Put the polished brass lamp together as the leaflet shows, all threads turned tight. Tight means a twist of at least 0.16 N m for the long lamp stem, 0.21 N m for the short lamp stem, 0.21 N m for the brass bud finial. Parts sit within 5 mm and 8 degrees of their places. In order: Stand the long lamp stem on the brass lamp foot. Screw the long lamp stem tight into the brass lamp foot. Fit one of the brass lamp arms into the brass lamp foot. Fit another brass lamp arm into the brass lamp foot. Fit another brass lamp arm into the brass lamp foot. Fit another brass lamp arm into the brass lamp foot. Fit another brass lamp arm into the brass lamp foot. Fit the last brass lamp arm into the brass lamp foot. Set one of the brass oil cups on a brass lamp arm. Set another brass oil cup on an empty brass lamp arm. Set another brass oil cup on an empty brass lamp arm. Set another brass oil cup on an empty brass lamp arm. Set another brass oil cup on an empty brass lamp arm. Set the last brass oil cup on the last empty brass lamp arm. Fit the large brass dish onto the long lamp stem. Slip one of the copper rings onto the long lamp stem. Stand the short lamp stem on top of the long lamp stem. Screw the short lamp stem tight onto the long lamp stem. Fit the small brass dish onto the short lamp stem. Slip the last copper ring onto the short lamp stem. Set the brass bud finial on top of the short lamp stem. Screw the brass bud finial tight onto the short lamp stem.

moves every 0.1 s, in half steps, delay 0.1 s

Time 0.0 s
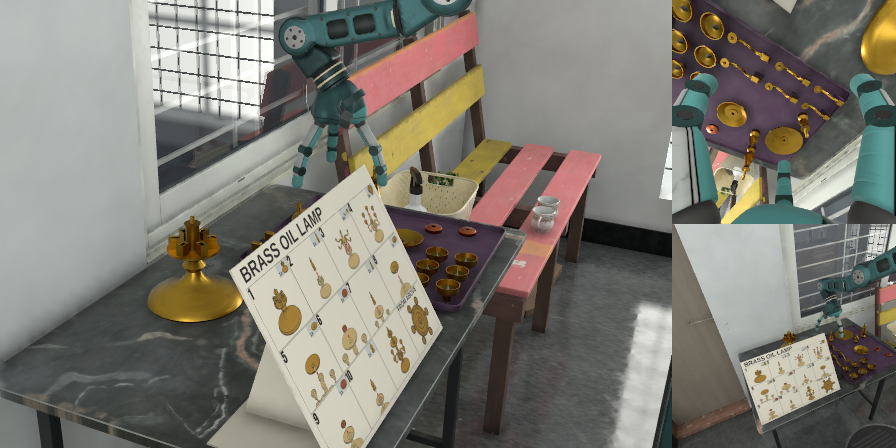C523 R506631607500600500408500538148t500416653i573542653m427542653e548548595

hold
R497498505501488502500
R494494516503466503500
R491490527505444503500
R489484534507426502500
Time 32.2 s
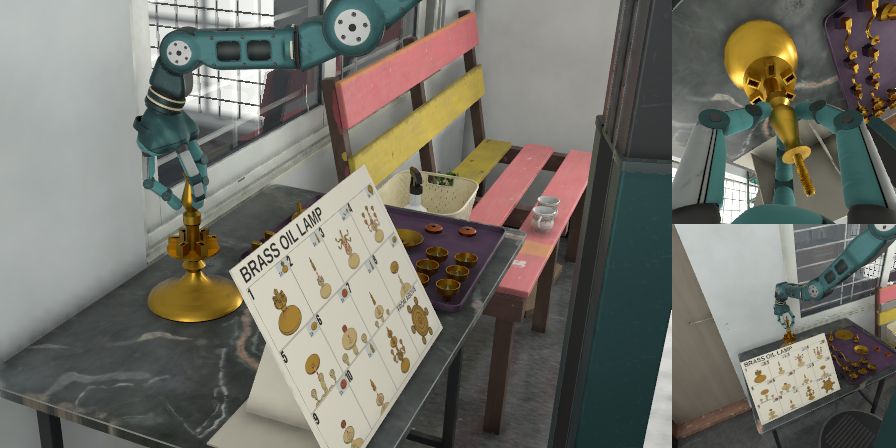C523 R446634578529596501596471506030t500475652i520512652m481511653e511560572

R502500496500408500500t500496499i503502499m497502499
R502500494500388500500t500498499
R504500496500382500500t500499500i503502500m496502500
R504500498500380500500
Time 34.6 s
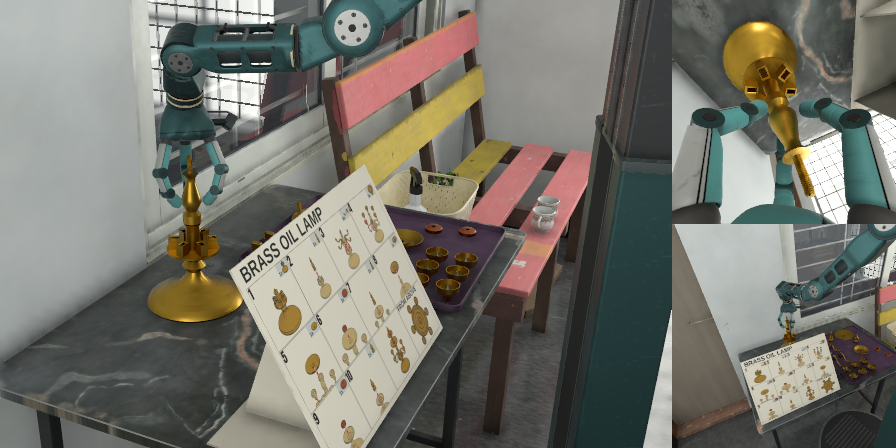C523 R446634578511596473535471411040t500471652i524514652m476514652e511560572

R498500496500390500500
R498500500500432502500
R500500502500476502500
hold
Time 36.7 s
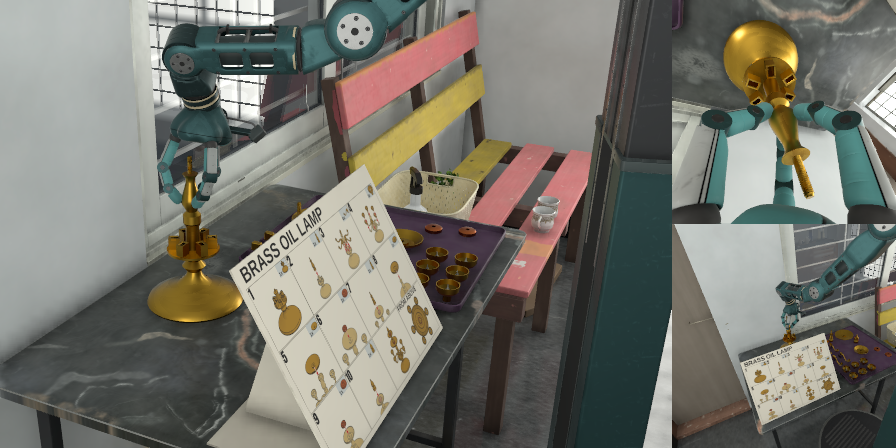C523 R447634578484596476449471419027t500477652i518510651m481511652e512561572

R504498496500620498500
R504498496498618500500i487491493m514491493
R504500496498618500500i487491493m514491493
R502500494498618500500i487491493m514491493
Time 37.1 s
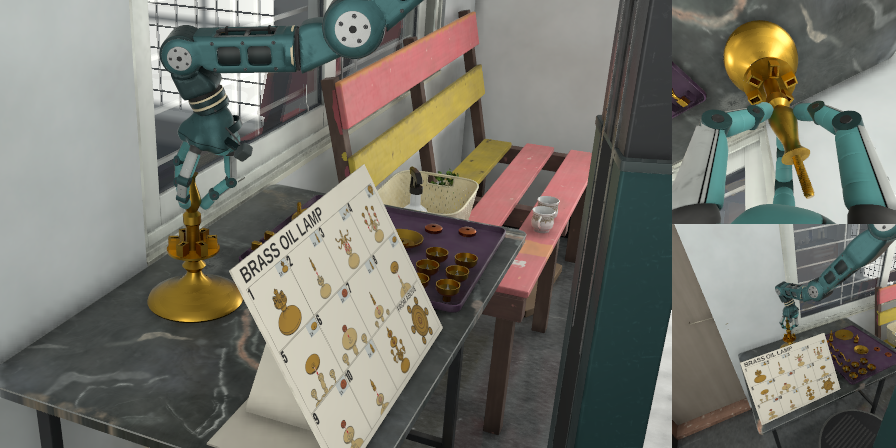C523 R447634578471596497405471489027t500477652i518510651m481511652e511561572

R500498494498620498500t500514494i487490493m514491493
R500498496498620500500i487490493m514490493
R500500496498620500500i487490493m514490493
R498500496498620500500i487490493m513490493
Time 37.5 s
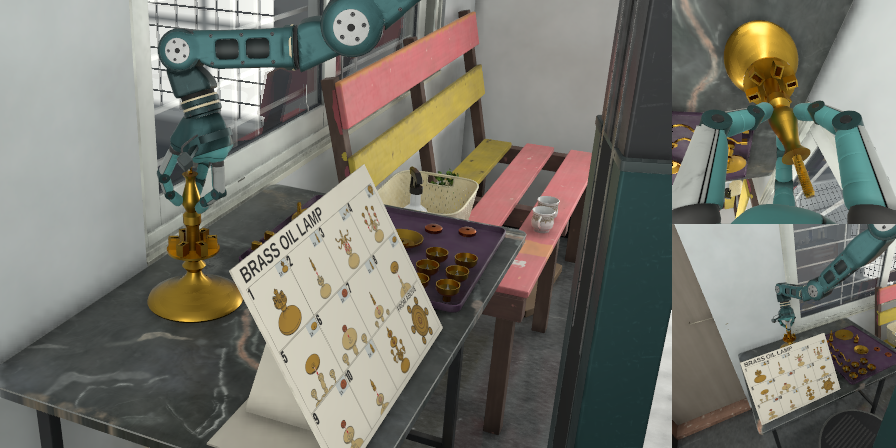C523 R446634578480596521431471567027t500477652i518510652m482511652e511560572

R498500496498620502500i487490493m513490493
R498498498500620502500i487490493m513490493
R498498498500620502500i487490493m513490493
R496500500500618502500i486489493m512491493
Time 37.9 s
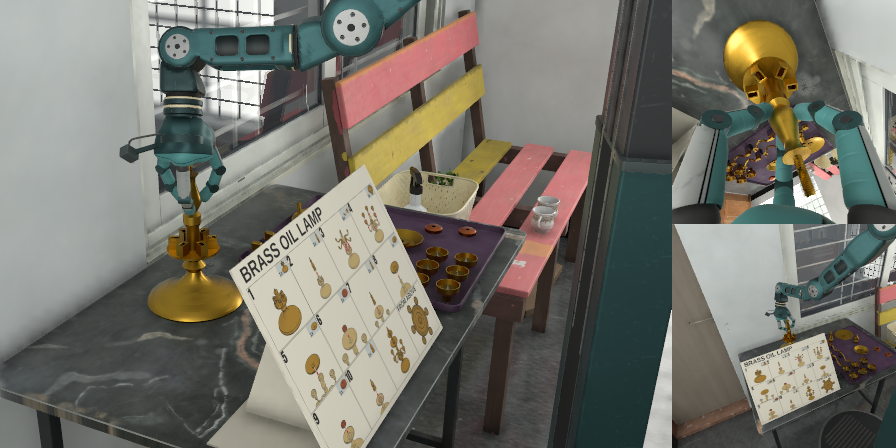C523 R446634578503596529509471595027t500477652i518511652m482510652e511560572

R498500500500620502500i487489493m512491493
R498498502500620502500i487489493m512490493
R498500502500618502500i487489493m512491494
R498500502500610504500i487489493m512491494
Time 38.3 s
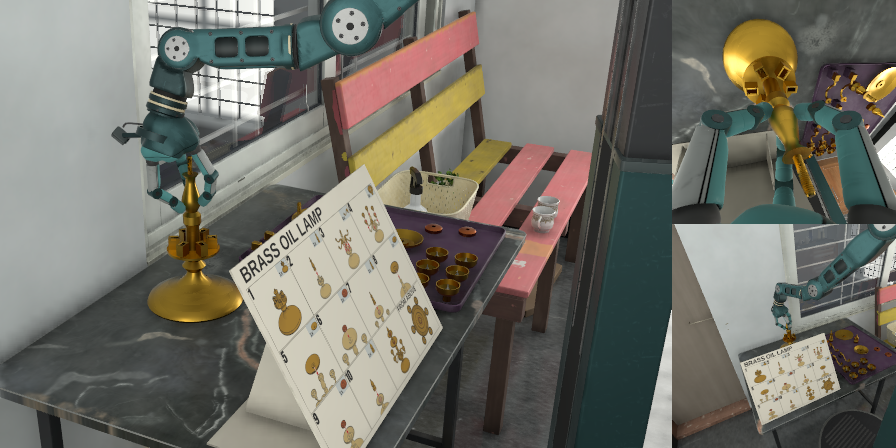C523 R446634578525595516579470553027t500477652i518510652m482510652e510559572

R498498500502570504500i487489493m512490494
R498498500502526502500i487489493m512490493
R498500498i487489493m512490493
Ri488489493m512490493
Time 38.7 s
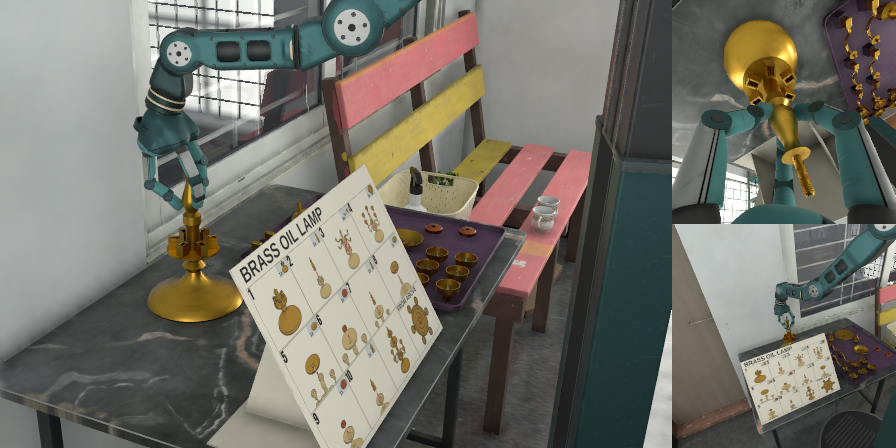C523 R446634578529596501595471506027t500477653i518510652m482510652e511560573

Rt500511495i490491495m509492495
Rt500504499i497497499m503497499
R498498498500498502500t500499500i501500500m499500500
Rt500499500m499501500
R498500498500490502500t500499500i501501500m498501500
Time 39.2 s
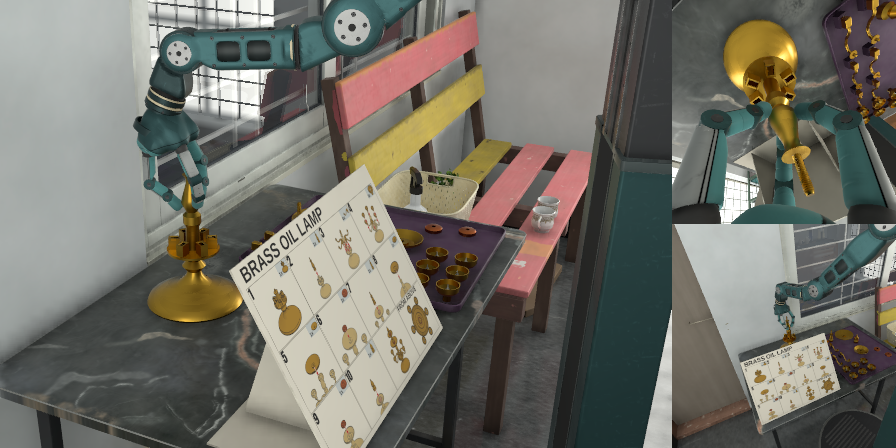C523 R446634578529596501596471506030t500475653i520511652m481511652e511560572

R500500498502450502500t500498500i501501500m498501500
R502500496502406500500t500496500i504502500m496503500
R502500496500386500500t500496499i504503500m496502500
R500500498498382500500t500498499m496502500
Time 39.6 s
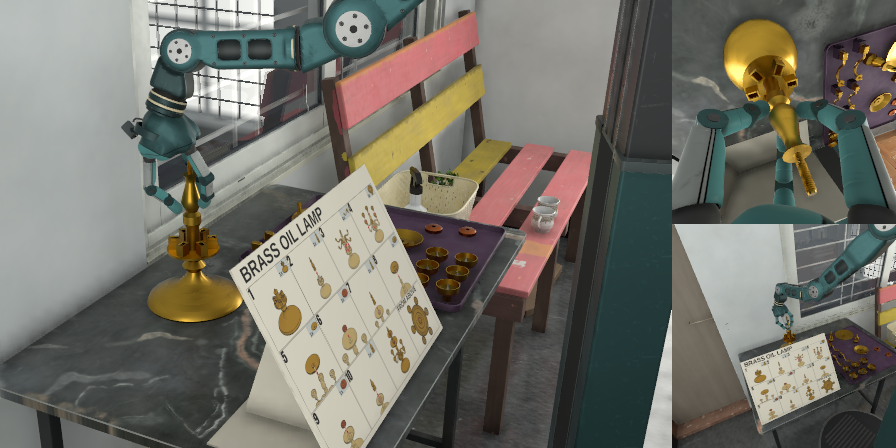C523 R447634577525596515583471548036t500472653i522513652m478513652e511560572

R502500500500380500500
R504500500500380500500
R504500498498382500500
R504500500498382500500
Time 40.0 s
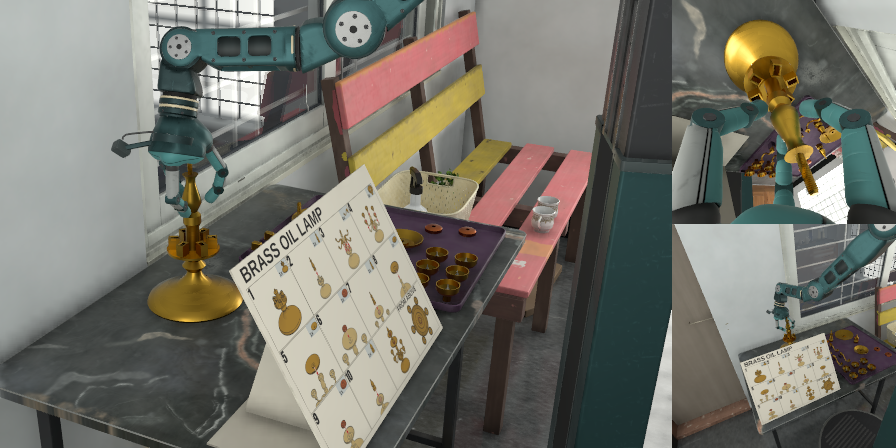C523 R447634577504596529514471595041t500471652i525514652m475514652e511560572

R504500502500382500500
R504500504500382500500
R502498504500382498500
R502498504500380498500
